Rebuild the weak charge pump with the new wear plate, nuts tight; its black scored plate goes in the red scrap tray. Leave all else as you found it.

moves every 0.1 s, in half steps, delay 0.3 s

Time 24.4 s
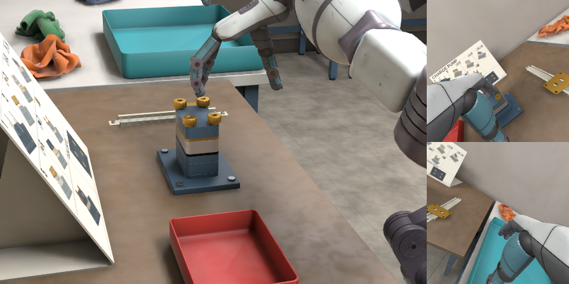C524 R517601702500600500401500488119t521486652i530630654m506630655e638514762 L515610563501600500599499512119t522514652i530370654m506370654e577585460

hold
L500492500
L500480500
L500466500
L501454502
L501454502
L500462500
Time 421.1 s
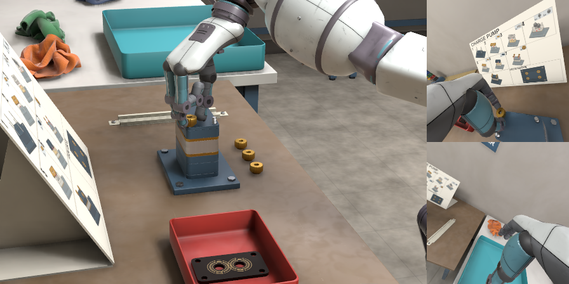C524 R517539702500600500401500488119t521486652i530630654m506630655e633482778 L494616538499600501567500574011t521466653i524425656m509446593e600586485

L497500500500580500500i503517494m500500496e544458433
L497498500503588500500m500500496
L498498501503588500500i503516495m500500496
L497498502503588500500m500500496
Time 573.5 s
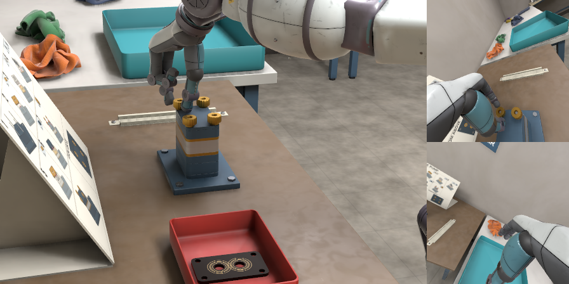C524 R517538702500600500401500488119t521486652i530630654m506630655e634482778 L487616560501600500578499437012t521466653i523421655m509446593e595562471

L501500502498490501500t502491498i501508497m500500498
L500500503498522501500t502484496i502513495m500501496
L500500503500548500500t502483496i502515495
L500498503500564500500m500500496e487460490
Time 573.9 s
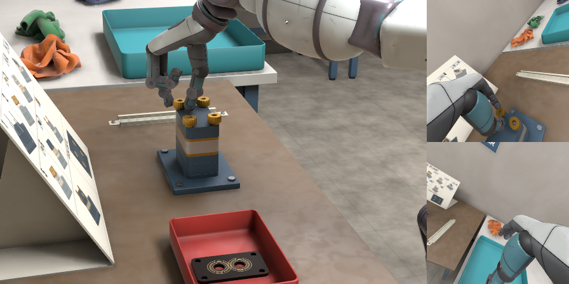C524 R517539702500600500401500488119t521486652i530630654m506630655e634482778 L487616559501600500594499466010t521466653i524424655m509446593e596565472

L499498506500572500500m500500496
L499498506502568499500i503516495m500500496
L499500506502560499500t498484496m500500496
L501500504502542499500
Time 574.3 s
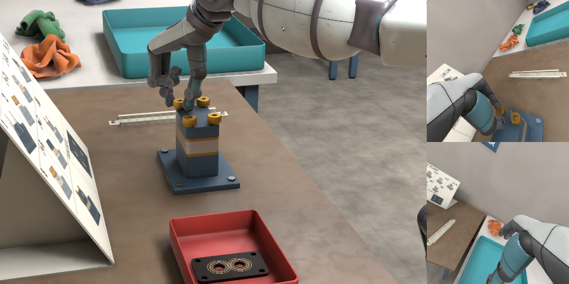C524 R517538701500600500401500488119t521486652i530630654m506630655e634482778 L487616559500600499577499436008t524464653i524424655m509446588e594559471

L502500503502522499500m500500496
hold
hold
Lt497484495m500499498
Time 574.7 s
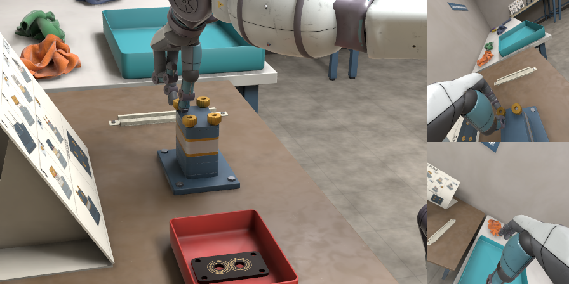C524 R517539702500600500401500488119t521486652i530630654m506630655e633482778 L487616560499600499549500413008t524464653i524425655m509446583e591559473

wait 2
Lt498491497i502510497
L502498503t499498500i500502500m500500501
Lt500501500i500499500e497494500
hold
Lt501500500i500499500
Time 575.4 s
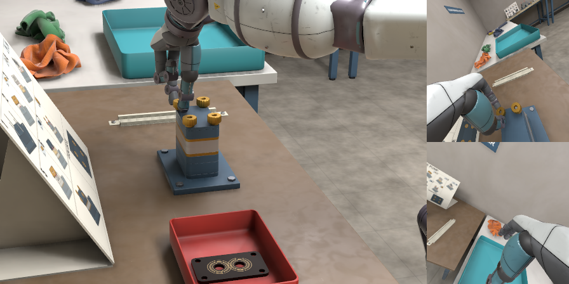C524 R517539702500600500401500488119t521486652i530630654m506630655e634482778 L487616560500600500548500412008t524464653i524425655m509445579e591559473

Li500499500
Lt500503500i499496500
Lt500504500
hold
